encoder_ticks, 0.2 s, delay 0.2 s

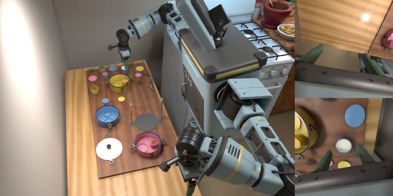R joints 74 90 -85 98 88 -69 0, 331 -567 73, 1 1 -100, 15 -99 -1, 68. L joints 107 92 -83 130 100 -102 39, 277 420 266, -1 0 -100, 0 -100 0, 110. Torso joints 510. Base. Camera 513 839 1097, -17 -70 -69, -97 23 0
2885,3067,1081,3162,3044,1263,2047,68,3270,3097,1100,3531,3182,888,2490,110,510,0,0,2048

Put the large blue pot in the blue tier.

2849,3040,1061,3136,3030,1316,2052,55,3270,3098,1100,3531,3182,888,2490,110,510,0,0,2048
